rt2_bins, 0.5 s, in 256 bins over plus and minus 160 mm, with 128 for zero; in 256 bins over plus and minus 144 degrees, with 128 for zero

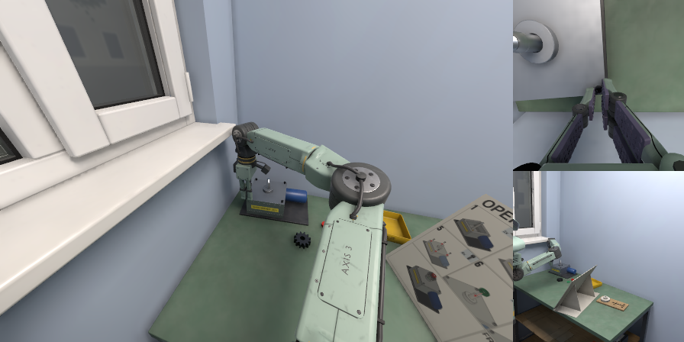R 756 225 100, -1 0 -100, -100 -1 1, 9. Base. Camera 242 27 536, 82 26 -51, 30 -95 0

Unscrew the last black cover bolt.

0 124 125 128 128 128 184 255 128 128 128
